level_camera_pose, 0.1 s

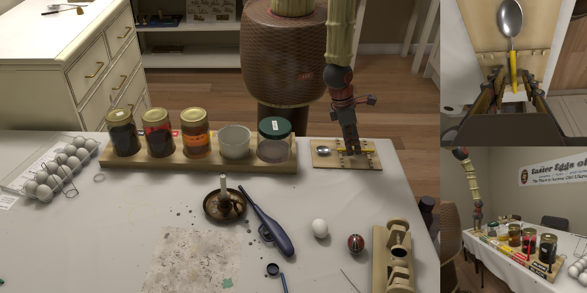R 399 792 955, 31 95 -2, 12 -2 99, 35. Camera 837, -4 63 78, 100 6 0
R600698489531595498512498599035

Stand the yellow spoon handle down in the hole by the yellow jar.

R600699489531595497512499599035
